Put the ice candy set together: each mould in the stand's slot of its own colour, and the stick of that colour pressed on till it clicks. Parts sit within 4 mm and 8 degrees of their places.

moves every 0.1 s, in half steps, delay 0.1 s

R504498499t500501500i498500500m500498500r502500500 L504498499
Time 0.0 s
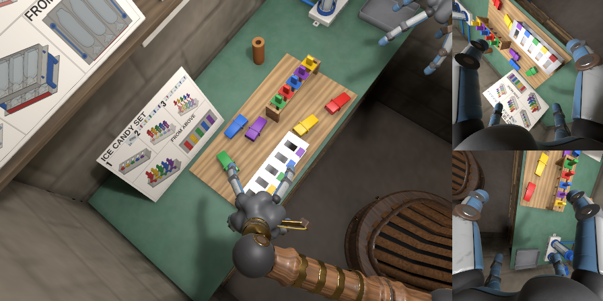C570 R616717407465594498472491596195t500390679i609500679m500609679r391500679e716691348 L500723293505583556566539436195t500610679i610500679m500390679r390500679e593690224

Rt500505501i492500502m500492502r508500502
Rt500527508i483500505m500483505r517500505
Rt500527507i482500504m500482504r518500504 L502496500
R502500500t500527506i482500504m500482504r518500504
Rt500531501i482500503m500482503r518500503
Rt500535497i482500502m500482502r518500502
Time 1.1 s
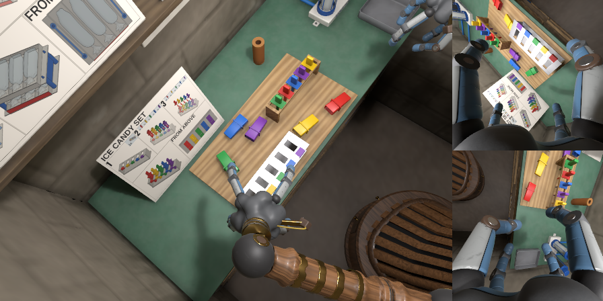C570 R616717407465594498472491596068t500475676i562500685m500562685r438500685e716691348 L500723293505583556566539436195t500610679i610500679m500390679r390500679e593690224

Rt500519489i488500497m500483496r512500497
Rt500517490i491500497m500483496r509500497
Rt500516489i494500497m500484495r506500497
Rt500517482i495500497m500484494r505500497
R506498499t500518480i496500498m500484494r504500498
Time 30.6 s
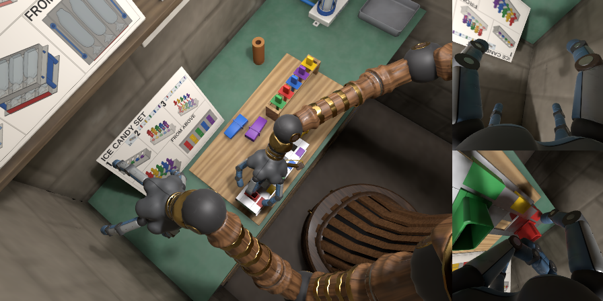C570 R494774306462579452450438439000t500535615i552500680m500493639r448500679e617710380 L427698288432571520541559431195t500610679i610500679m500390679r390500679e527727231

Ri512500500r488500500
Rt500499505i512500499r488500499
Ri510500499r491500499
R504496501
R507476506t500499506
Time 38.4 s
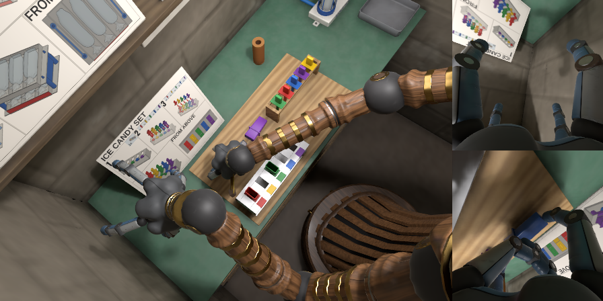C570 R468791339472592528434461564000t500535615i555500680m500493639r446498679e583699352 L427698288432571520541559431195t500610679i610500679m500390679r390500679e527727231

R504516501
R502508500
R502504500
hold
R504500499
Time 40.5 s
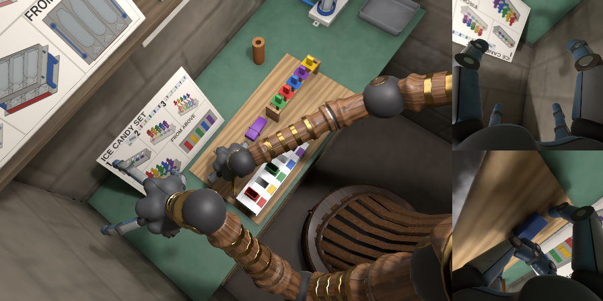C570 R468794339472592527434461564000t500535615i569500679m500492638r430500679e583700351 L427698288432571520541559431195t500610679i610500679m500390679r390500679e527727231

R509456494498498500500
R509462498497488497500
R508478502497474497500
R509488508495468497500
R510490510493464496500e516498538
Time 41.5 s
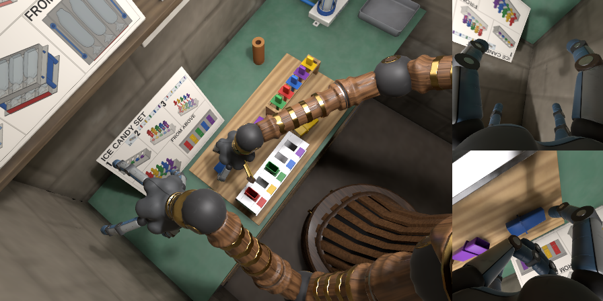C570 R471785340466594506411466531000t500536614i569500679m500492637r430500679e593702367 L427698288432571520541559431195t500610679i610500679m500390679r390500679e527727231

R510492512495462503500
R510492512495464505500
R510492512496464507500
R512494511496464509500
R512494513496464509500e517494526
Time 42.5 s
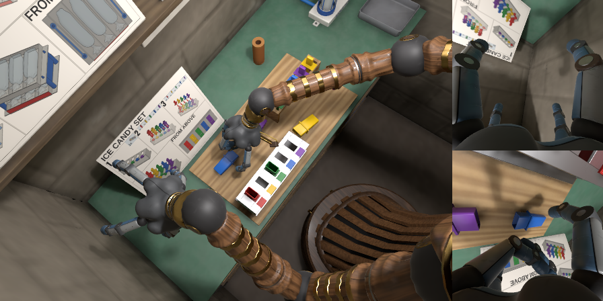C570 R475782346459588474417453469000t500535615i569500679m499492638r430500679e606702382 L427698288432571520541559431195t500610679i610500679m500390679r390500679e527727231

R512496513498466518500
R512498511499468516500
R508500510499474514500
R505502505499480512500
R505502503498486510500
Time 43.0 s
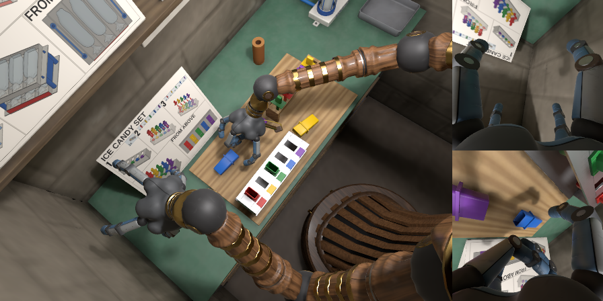C570 R477782348457580459439441447000t500535614i569500679m499492638r430500679e610703384 L427698288432571520541559431195t500610679i610500679m500390679r390500679e527727231

R504500501499492506500
hold
hold
hold
Ri487500500r513500500
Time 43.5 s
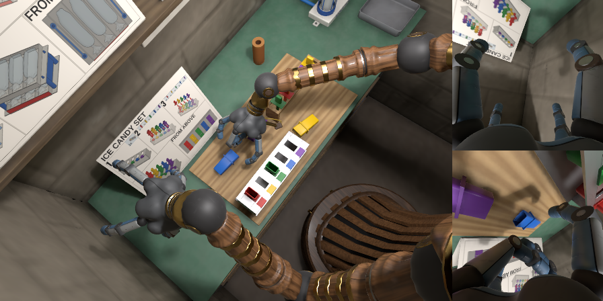C570 R478782349456579456444438444000t500535614i569500679m499492638r430500679e610703384 L427698288432571520541559431195t500610679i610500679m500390679r390500679e527727231

Ri490500501r510500501
Ri490500501r510500501
Ri490500501r510500501
Ri489500500r511500500
Ri489500500r511500500
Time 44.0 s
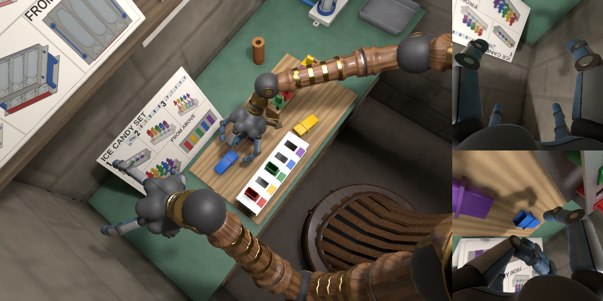C570 R478782349456579456444438444000t500535615i555500680m499492638r444500680e610703384 L427698288432571520541559431195t500610679i610500679m500390679r390500679e527727231

Ri488500499r511500499
Ri490500499r511500499
hold
Rt500499506
hold
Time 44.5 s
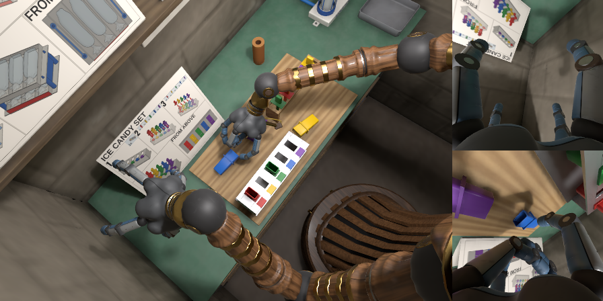C570 R478782349456579456444438444000t500535615i540500679m499493639r460500679e610703384 L427698288432571520541559431195t500610679i610500679m500390679r390500679e527727231

Rt500499507
hold
R503508497
R499520494
R496530489
R494534489t500499506
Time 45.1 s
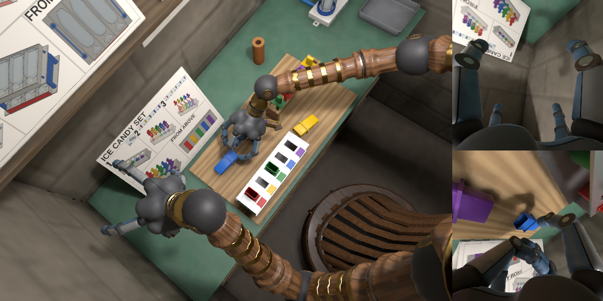C570 R477785348456579456444438444000t500535615i540500679m499493640r460500679e610704383 L427697288432571520541559431195t500610679i610500679m500390679r390500679e527727231

R496534491500502498500t500499505
R496528491
R497518493t500499506
R501510496
R502504498t500500507
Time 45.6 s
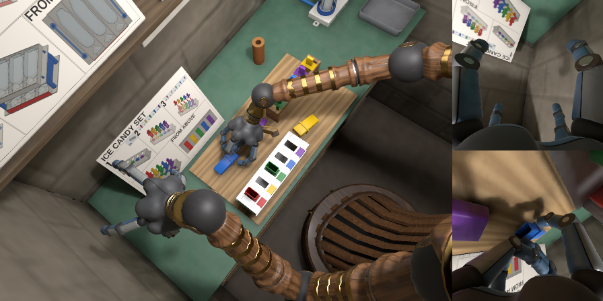C570 R475793346457579457443439445000t500535615i540500679m499492639r460500679e605704378 L427698288432571520541559431195t500610679i610500679m500390679r390500679e527727231

hold
hold
Rt500499507
Rt500499505i493500501r507500501
hold
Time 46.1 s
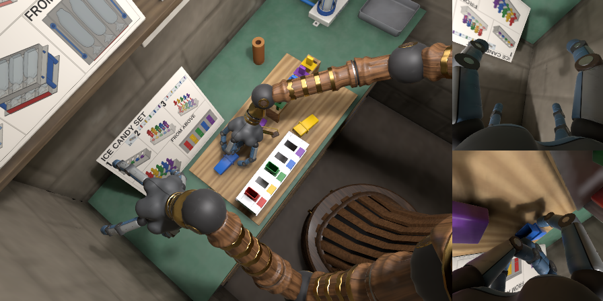C570 R475794346457579457443439445000t500535615i540500679m499493640r461500679e605704377 L427698288432571520541559431195t500610679i610500679m500390679r390500679e527727231

Ri492500500r508500500
Rt500499506i491500499r508500499
Rt500499507
hold
Ri495500498r505500499
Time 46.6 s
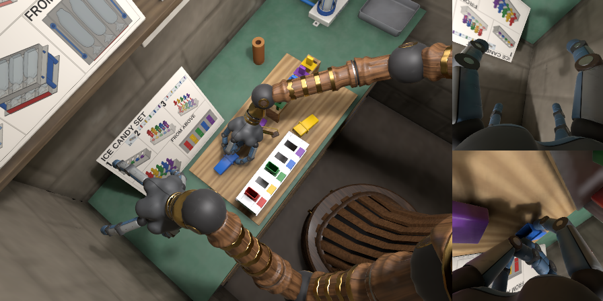C570 R475794346457579457443439445000t500535615i530500680m499492639r470500680e605704377 L427698288432571520541559431195t500610679i610500679m500390679r390500679e527727231

Ri493500497r508501498
Ri491500496r510501497
Rt500499505i489500495r511501495
Ri487500494r513500494
Ri486500494
hold
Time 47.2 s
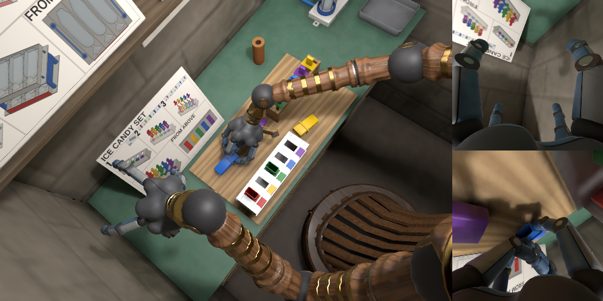C570 R475794346457579457443439445000t500535615i529500679m499492640r472501680e605704377 L427698288432571520541559431195t500610679i610500679m500390679r390500679e527727231

R504494501t500499501i498500499m501499498r501499499e495494505
R504476501t500499503i499500500e501492515
R502452500r501500499e506488522
R502428500t500500502
R504412499t500499503m500499498
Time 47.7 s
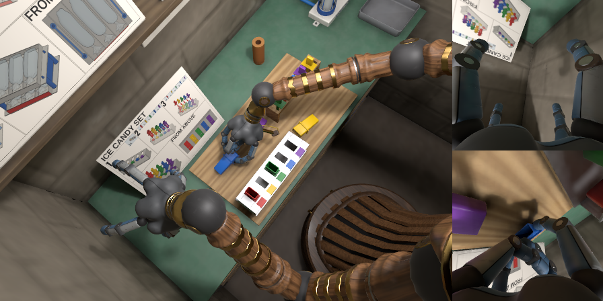C570 R475789346457579457443439445000t500534614i530500680m500493640r470500680e606703381 L427698288432571520541559431195t500610679i610500679m500390679r390500679e527727231

R510404500500498502500t500499501m500499498r502501500
R519400498500496502500e514478538
R535402497500494500500
R554410497498494500500
R570424497498494500500
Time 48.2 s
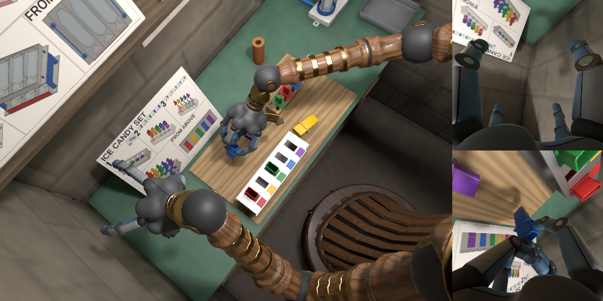C570 R479763345457579457445439443000t500534614i530500680m500493640r470501680e613699391 L427698288432571520541559431195t500610679i610500679m500390679r390500679e527727231

R583436495498494500500
R593448493498492500500e568510527
R599460495498492500500e573512524
R603474496498494500500e579518513
R604488494498494498500
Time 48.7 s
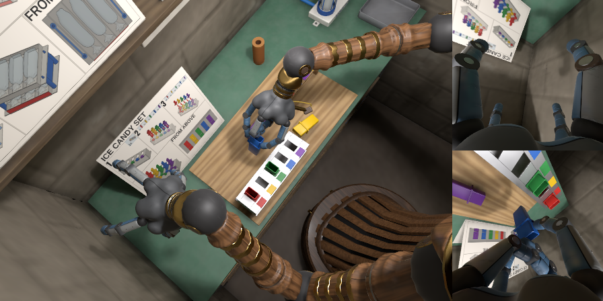C570 R502747344458579455448438441000t500534614i530500680m500493640r470501680e633703399 L427697288432571520541559431195t500610679i610500679m500390679r390500679e527727231

R593508493498492498500
R577526496
R550536496498494500500
R527538498
R511524498
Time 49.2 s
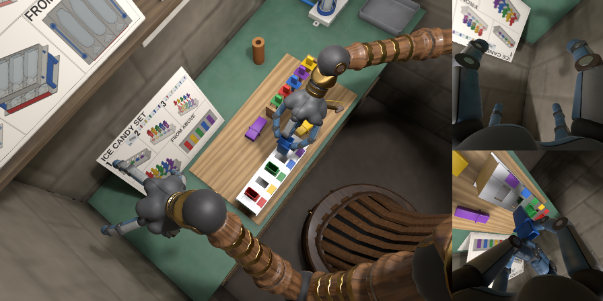C570 R523750343460578452451438439000t500534614i530500680m500493640r470501680e653709396 L427697288432571520541559431195t500610679i610500679m500390679r390500679e527727231

R504508501
hold
hold
R496504491500504498500t500501508m500493488
R491510484500506498500
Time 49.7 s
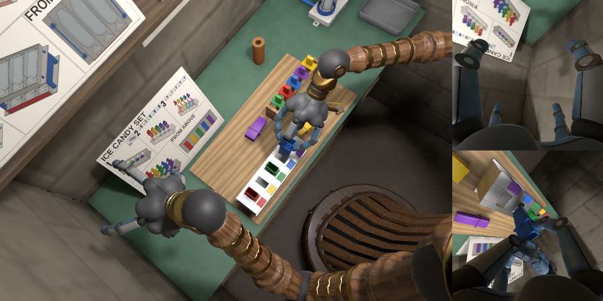C570 R524753343461578452451438439000t500534614i530500680m500493640r470501680e654710395 L427698288432571520541559431195t500610679i610500679m500390679r390500679e527727231

R494512489500504500500t500500505
R499512496t500499505m500492489
R500524498
R501536496t500499506
R496540489e494506491
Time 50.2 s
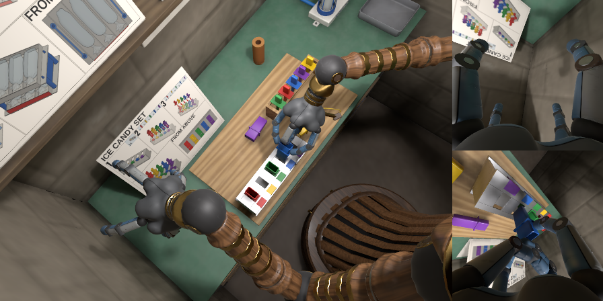C570 R522758341460579453449438440000t500535615i530500680m500493640r470501680e653712393 L427698288432571520541559431195t500610679i610500679m500390679r390500679e527727231

R491536484
R491538486
R494540489
R499538494
R502532498
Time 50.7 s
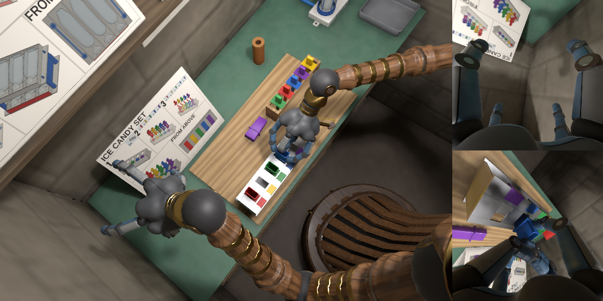C570 R520769338460579453449438440000t500534615i530500680m500493640r470501680e651715389 L427698288432571520541559431195t500610679i610500679m500390679r390500679e527727231

R504518501
hold
hold
hold
Rt500500507i507500499m501493489r493500499
hold
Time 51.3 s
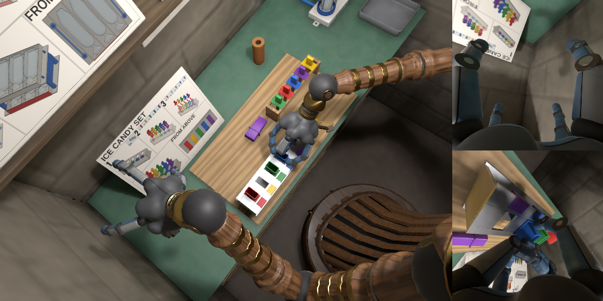C570 R520774338460579453449438440000t500535615i530500680m499492639r470501680e651716388 L427698288432571520541559431195t500610679i610500679m500390679r390500679e527727231

Ri507500499r493500499
Ri506500500r494499500
Rt500499505
Ri502500500m500493489
hold
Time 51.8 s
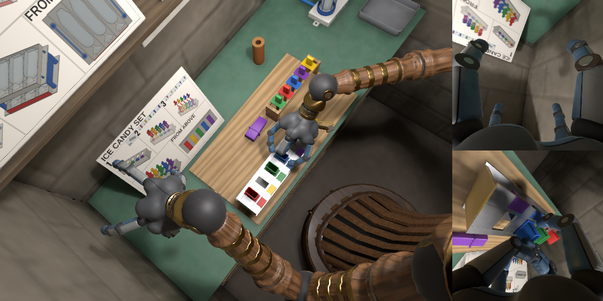C570 R520774338460579453449438440000t500535615i539500679m500493639r461500679e651716388 L427698288432571520541559431195t500610679i610500679m500390679r390500679e527727231

Rt500499506
hold
Rt500500507m500493490
Rr500500499
hold
R504496501t500499507
R507478504t500499505
R512458511
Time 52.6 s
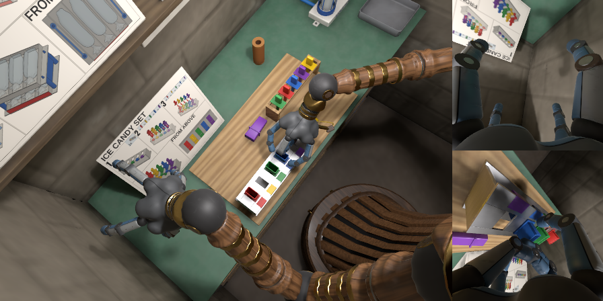C570 R520773338460579453449438440000t500535615i539500679m499493639r460500679e651716388 L427698288432571520541559431195t500610679i610500679m500390679r390500679e527727231

R520440521500502500500
R528434533500506498500t500499506
R542452554502508498500
R555480569502508498500t500500507e556484524
R559506578501508496500
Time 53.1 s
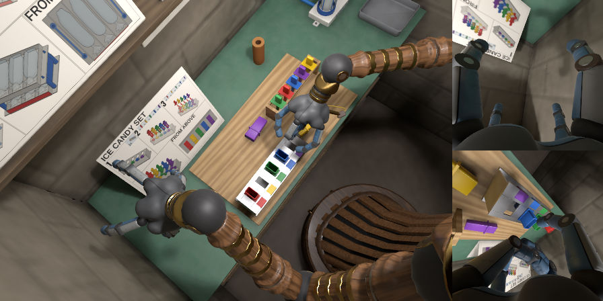C570 R527760348458580456445439442000t500535615i539500679m499492639r460500679e658713392 L427698288432571520541559431195t500610679i610500679m500390679r390500679e527727231

R557528580501508496500
R552546572502508498500t500499507
R547558565502510498500t500499505
R536566551503510497500
R522566533503508497500
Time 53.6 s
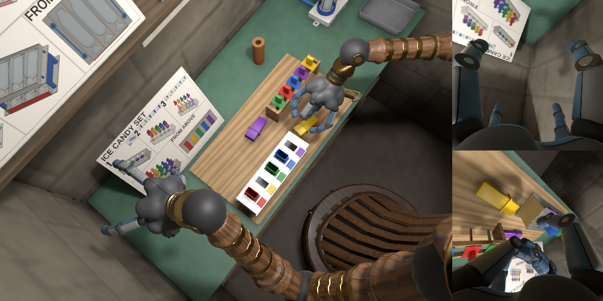C570 R542773369456581462439441447000t500535615i539500679m499493639r460500679e677712392 L427697288432571520541559431195t500610679i610500679m500390679r390500679e527727231

R509556516502506498500t500499506
R501542504
R500522498t500500507
hold
hold
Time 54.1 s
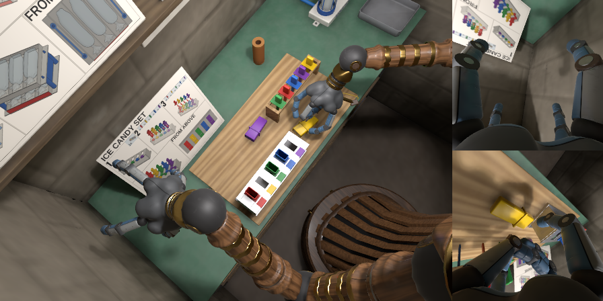C570 R542782371455582463437442448000t500535615i539500679m499493639r460500679e677714389 L427698288432571520541559431195t500610679i610500679m500390679r390500679e527727231

hold
R499510496500502498500t500499505
R495522493
R494532491
R493536492t500499506
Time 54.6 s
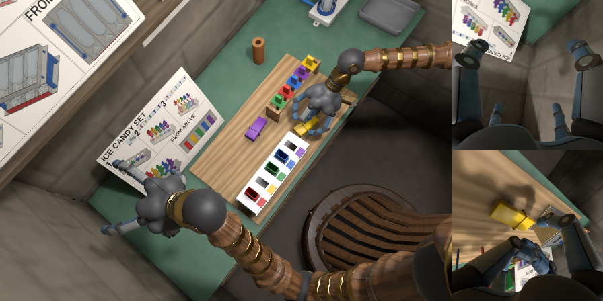C570 R541787370456582464436443449000t500535615i539500679m499493639r460500679e676715388 L427697288432571520541559431195t500610679i610500679m500390679r390500679e527727231

R493534492
R495528493t500500507
R497518493
R499510496
R500504498
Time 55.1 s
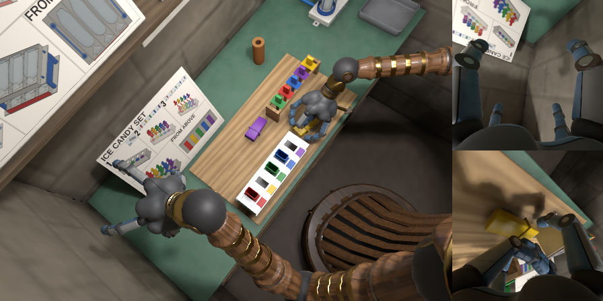C570 R539794368456582464436443449000t500535615i539500679m499493639r460500679e673717385 L427697288432571520541559431195t500610679i610500679m500390679r390500679e527727231

R502500500t500499505
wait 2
Rt500499506i493500501r507500501
hold
Rt500500507i492500500r507500501
Ri492500499m501493489r508500499
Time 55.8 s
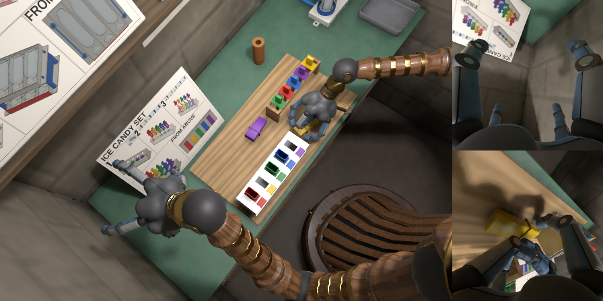C570 R539794368456582464436443449000t500535615i535500680m499492639r465500680e673717385 L427697288432571520541559431195t500610679i610500679m500390679r390500679e527727231

hold
Rt500499507
Rt500499506i495500499m500493490r506499499
Rt500499505i493499498r508499498
Ri491499496r511499497
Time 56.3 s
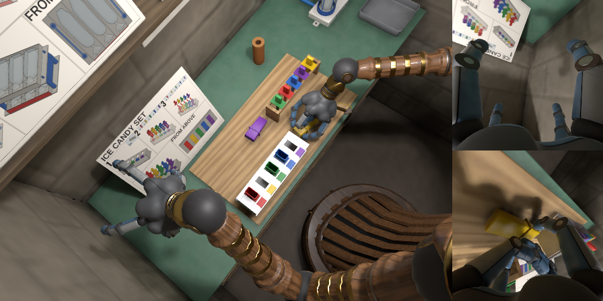C570 R539794368456582464436443449000t500535615i529500680m499493639r470500680e673717385 L427697288432571520541559431195t500610679i610500679m500390679r390500679e527727231

Rt500499506i490499496r512499496
Ri488500494r513499494
Rt500500507i487501493r514500493
R502496498t500499503i498501499m501499498r500501500
R502478498i499500500r499500500
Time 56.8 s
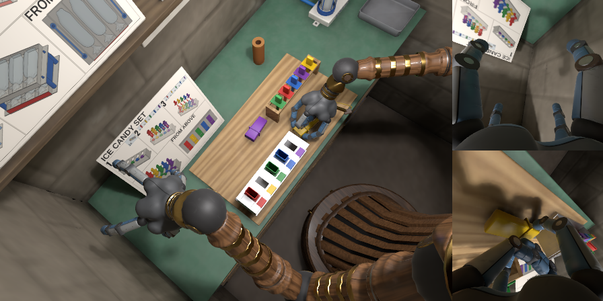C570 R539794368456582464436443449000t500535615i529499680m499492639r472500680e673717385 L427697288432571520541559431195t500610679i610500679m500390679r390500679e527727231

R502454500
R502430500t500499501m500499498r502500499
R502414498
R499404496500498500500
R494398491500494500500
